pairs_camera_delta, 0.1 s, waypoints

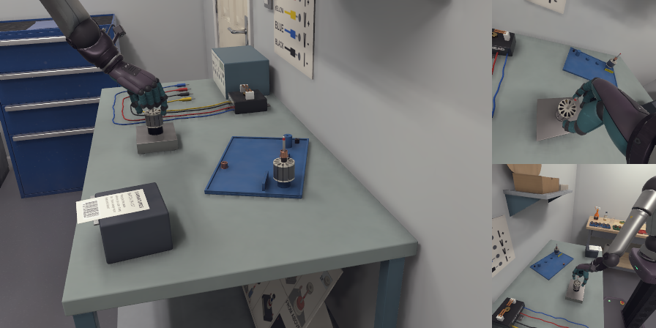R -239 -137 1196, 12 78 62, 95 10 -31, 33, tips 15 13 125, 15 80 126, 6 43 74, -10 40 66, -22 39 59. Base. Camera 469, -4 -91 -42

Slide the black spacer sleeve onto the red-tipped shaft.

position x=+7 y=-11 z=-34 rotation rx=+0.1 ry=+0.0 rz=-0.1 grip=-11 thumb thumb_x=+0 thumb_y=+12 thumb_z=+0 index index_x=+0 index_y=-12 index_z=+0 middle middle_x=+0 middle_y=+0 middle_z=+0 ring ring_x=+0 ring_y=+0 ring_z=-1 little little_x=+1 little_y=+0 little_z=+1 | base forward=+0 left=-1 turn_left=+0.0
